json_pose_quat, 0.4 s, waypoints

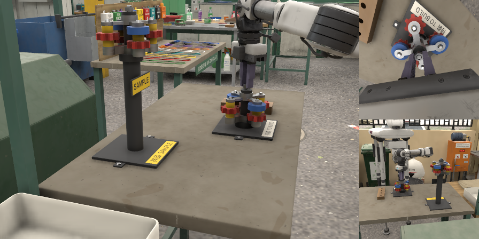R 615 -105 995, 0 0 -100, -49 87 0, 18. Base. Camera 794 1013 1265, 2 -94 -33, -100 -2 0
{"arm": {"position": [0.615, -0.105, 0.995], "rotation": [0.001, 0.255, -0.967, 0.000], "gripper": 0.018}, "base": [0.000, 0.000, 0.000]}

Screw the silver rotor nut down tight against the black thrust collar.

{"arm": {"position": [0.614, -0.104, 0.995], "rotation": [0.003, -0.195, -0.981, -0.001], "gripper": 0.009}}
